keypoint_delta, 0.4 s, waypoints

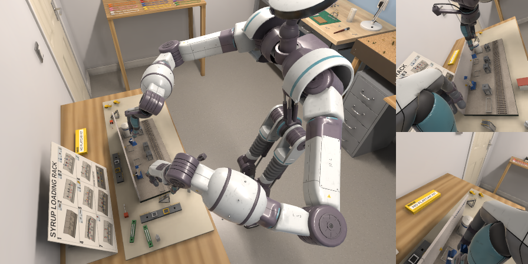R -312 921 847, -20 95 -23, -51 10 86, 0, tips 21 43 153, 24 71 155, 9 55 79. L -129 876 535, 0 100 0, 80 0 -60, 51, tips 22 -22 153, 30 -93 155, 6 -93 155. Base. Camera 1958, -1 74 68, 100 1 0

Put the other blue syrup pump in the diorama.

R482531510480498510490499514t501506498i501493498m500500500 L500501500t500500500m500500500 B499500500
